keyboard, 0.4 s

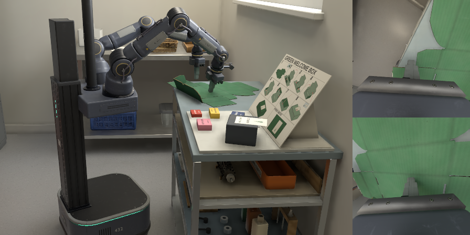R 198 537 1960, -15 94 31, 43 34 -84, 0. L 130 520 2186, 0 100 0, 45 0 -89, 0. Base. Camera 554, 1 34 94, 100 -2 0

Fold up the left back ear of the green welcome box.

L> d3 f19 s7
